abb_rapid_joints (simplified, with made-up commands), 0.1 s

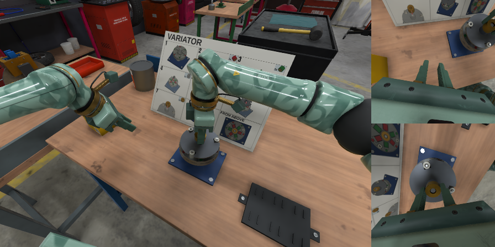R joints 88 3 -85 81 -133 114 118, 445 49 139, -1 1 -100, -98 -21 1, 35. L joints 48 74 -44 129 99 -81 -147, 420 270 158, 39 -32 -86, -64 -77 -1, 24. Torso joints 416. Base. Camera 120 19 520, 68 16 -72, 23 -97 0
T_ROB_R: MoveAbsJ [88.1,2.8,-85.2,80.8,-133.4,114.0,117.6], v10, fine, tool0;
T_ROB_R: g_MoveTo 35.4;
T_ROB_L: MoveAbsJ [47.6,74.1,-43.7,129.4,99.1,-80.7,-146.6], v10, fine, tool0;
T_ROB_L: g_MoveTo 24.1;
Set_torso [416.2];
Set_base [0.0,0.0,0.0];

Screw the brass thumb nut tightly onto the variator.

T_ROB_R: MoveAbsJ [88.0,2.7,-85.1,80.7,-133.6,114.1,118.5], v10, fine, tool0;
T_ROB_R: g_MoveTo 50.4;
T_ROB_L: g_MoveTo 24.7;
Set_base [-0.1,0.0,0.0];
